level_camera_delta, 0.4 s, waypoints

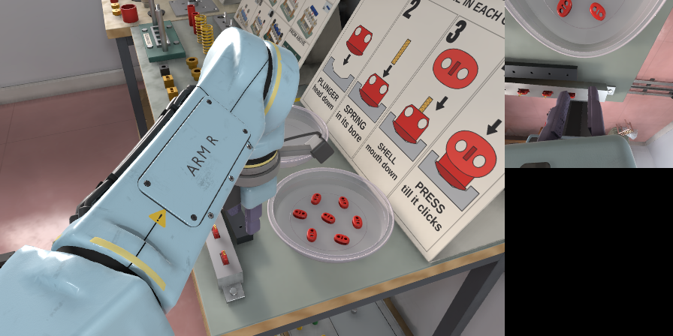R -10 378 330, 0 100 0, 60 0 -80, 29. Base. Camera 445, -1 66 75, 100 2 0

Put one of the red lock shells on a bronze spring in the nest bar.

R575514559500448500500 B500500500
